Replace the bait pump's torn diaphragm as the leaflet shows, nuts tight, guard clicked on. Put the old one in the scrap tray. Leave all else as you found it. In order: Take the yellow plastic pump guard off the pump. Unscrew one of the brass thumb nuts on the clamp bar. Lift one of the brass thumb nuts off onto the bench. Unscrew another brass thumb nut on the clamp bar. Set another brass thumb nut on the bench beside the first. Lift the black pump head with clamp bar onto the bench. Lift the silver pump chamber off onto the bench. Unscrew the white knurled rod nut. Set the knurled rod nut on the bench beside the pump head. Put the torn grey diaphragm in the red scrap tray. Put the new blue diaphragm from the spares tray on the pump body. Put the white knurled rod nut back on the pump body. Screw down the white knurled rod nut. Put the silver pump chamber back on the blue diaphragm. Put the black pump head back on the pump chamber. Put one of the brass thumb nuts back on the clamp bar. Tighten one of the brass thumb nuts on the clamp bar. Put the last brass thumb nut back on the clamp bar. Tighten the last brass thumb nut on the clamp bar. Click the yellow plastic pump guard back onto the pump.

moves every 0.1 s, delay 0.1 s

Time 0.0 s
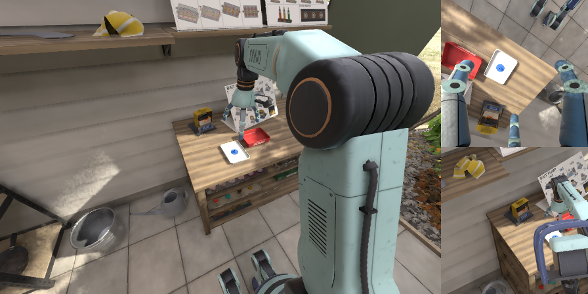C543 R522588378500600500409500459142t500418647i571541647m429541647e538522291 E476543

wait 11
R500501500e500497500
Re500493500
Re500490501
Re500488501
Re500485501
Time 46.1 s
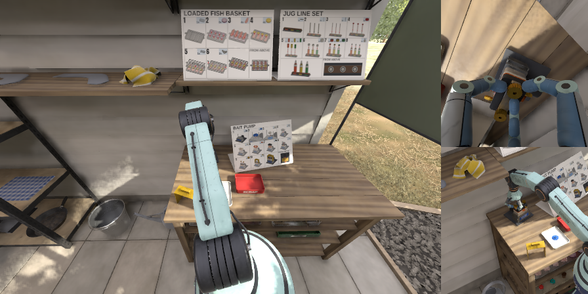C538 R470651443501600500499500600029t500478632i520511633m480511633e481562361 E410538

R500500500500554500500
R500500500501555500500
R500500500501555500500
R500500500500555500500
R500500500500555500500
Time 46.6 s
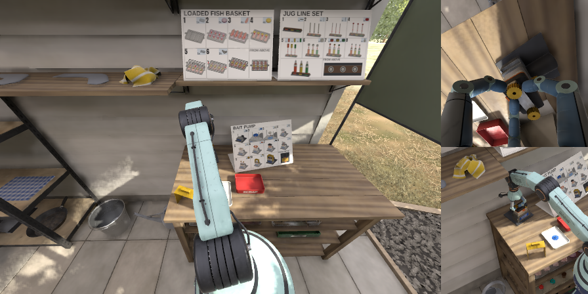C538 R470651443500600500585500553029t500478632i520511633m480511633e481561361 E410538

R500500500500554500500t500505500i496498500m505498500
R500500500500555500500
R500500500500543500500i496497500m505498500
R500500500500521500500t500499500i496497500m502499500
R500500500500505500500t500500499i499499499m502498499
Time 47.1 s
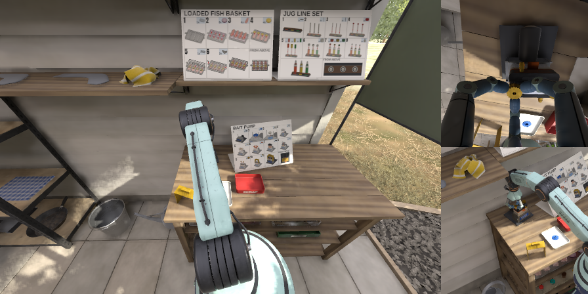C538 R470651443500600500595500468021t500481633i517509633m484510633e481562361 E410538

Rt500503498i495498497m505496497
Rt500505497i494497495m507495495
R500500500
R500500500500496500500
R500499500500477500500
R500499500500457500500i494497497
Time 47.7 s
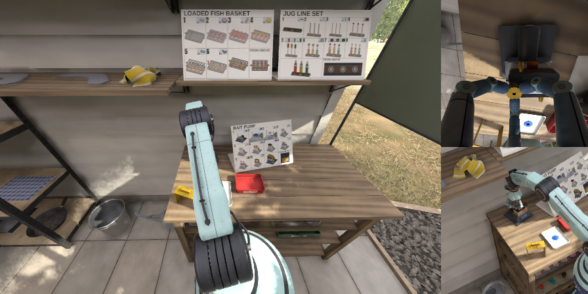C538 R470651443500600500596500473019t500481632i515509632m485509632e481562361 E410538

R500499500500447500500t500504498
R500499500500445500500t500505498i493496496m508495495
R500500500500446500500t500506497i492496495m508495494
R500500500500444500500
R500499500500445500500
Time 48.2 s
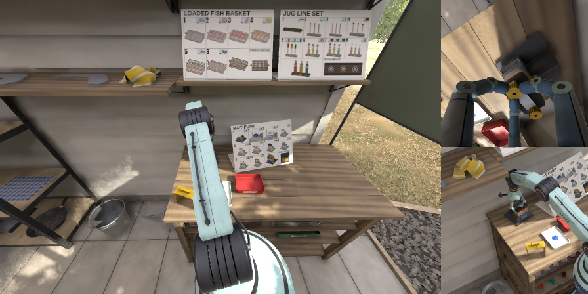C538 R470651443500600500576500565019t500482632i515509632m485508632e481562361 E410538

R500499500500445500500i493495495
R500500500500446500500
R500499500500445500500
R500499499500445500500
R501500499499445500500
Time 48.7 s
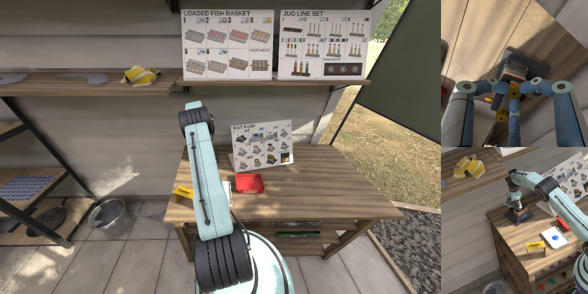C538 R470651443501600501483500599019t500482632i515509632m485508632e481562361 E410538

R501500500499446500500
R501499500500445500500
R501499500500446500500
R501500500500446500500
R501500500500445501500
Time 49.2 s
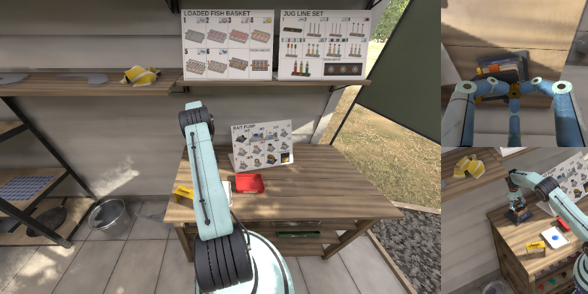C538 R470651443501600500407501537019t500482632i515509632m485509632e481562361 E410538

R501499500500445501500
R501500500500444500500
R501500500500445500500
R501499500500446500500
R501500500500446500500t500504498i494496496m506496496
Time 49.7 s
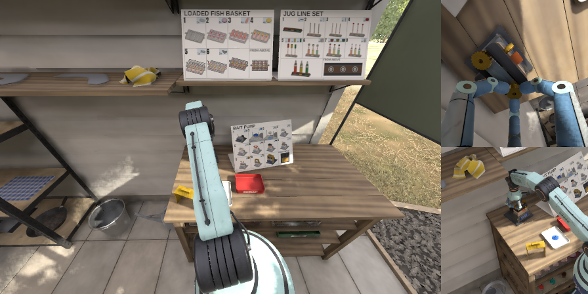C538 R470651443500600500421500439019t500482632i515509632m485509632e481562361 E410538

R500500500500444500500t500501499i498498499m502499499
R500500500500452500500t500499500i501500500m499500500
R500500501500491500500t500497500i503501500m498502500
R500500501500532500500t500496500i503502500m498502500
R500500500500551500500t500497500
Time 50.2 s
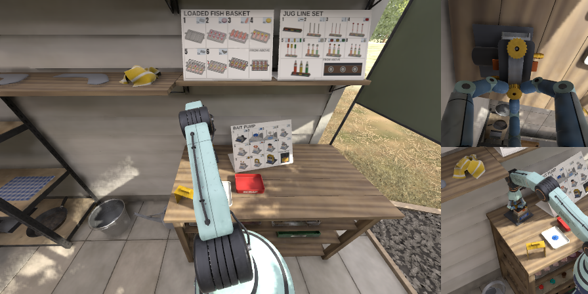C538 R470651443501600500466500406023t500480632i517510632m483510633e481562361 E410538

R500500500500554500500t500499500
R500500500500555500500i501500500m499501500
R500500500500555500500t500500501i501500500
R500500500500555500500i501500500m499500500
R500500500500555499500t500499500m499500500
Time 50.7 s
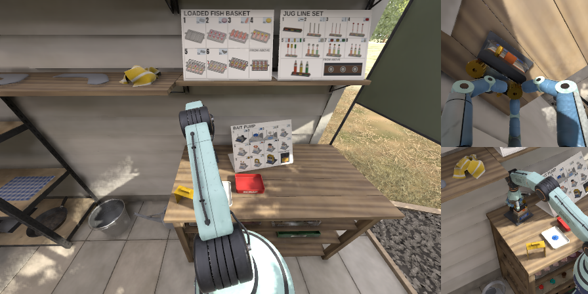C538 R470651443500600500402500480027t500478632i519511632m481511633e481562361 E410538

R500500500500555499500
R500500500500555500500i501500500
R500500500500554500500
R500500500500554500500
R500500500500554500500
